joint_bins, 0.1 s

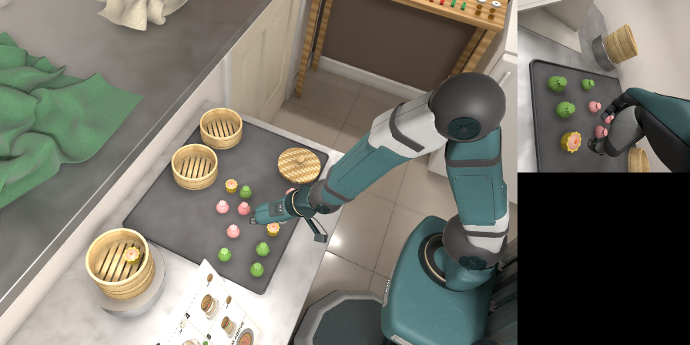R joints -9 22 141 -23 -33, 478 57 94, 17 -31 -94, 82 57 -3, 25, tips 15 19 124, 15 75 125, 6 43 74. Torso joints 691. Base. Camera 300 545 1016, 24 -54 -81, -87 -49 7

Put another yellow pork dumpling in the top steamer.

130 132 130 121 127 66 128 128 128 128 128 128 128 128 128 128 128 128 128
